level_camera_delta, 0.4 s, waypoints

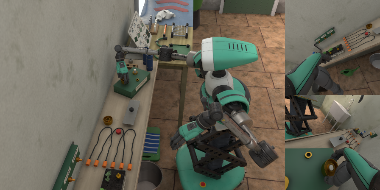R -147 1223 1546, -2 100 -1, 29 0 -96, 52, tips 15 8 124, 24 75 125, 6 75 125, -10 43 56, -22 42 51. L 171 982 789, 0 100 0, 99 0 10, 96, tips 15 12 123, 21 -106 124, 4 -106 125, -13 -107 122, -28 -104 102. Base. Camera 1316, -1 66 75, 100 2 0

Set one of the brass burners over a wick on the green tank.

R497502500500555500485t501524497i498489498m500488497r500500500l501499501 L500500500 B500500500
